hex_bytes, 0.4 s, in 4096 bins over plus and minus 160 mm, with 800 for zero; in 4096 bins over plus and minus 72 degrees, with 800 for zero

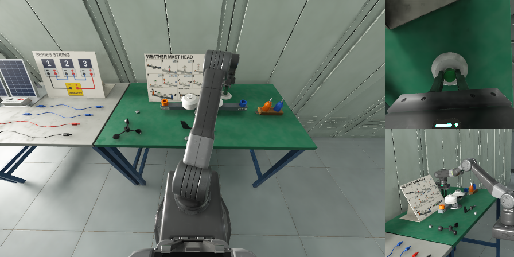R 244 559 822, 0 100 0, 27 0 96, 28. Base. Head 0 50. Camera 588, 0 77 64, 100 0 0

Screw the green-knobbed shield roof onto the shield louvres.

8347AF5D680780175BFFC800800800800800
